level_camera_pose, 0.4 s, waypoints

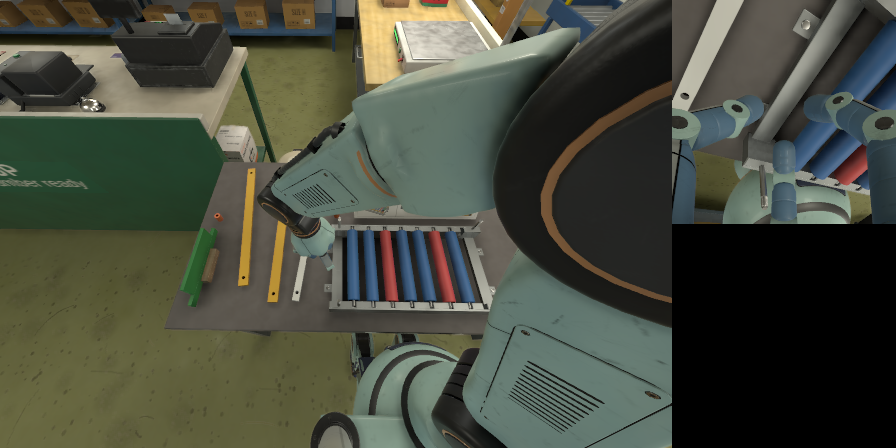R -33 534 219, 16 99 1, 99 -16 -2, 34, tips 0 -25 147, 22 12 147, -22 13 146. Base. Head 1 60. Camera 645, 0 87 50, 100 0 0
R492634305516599501599484498034t500500500i500500500m500500500 B500500500 E500500

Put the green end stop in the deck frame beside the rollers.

R468631305512599500599488499025t500505498i494497498m505497499 E499500
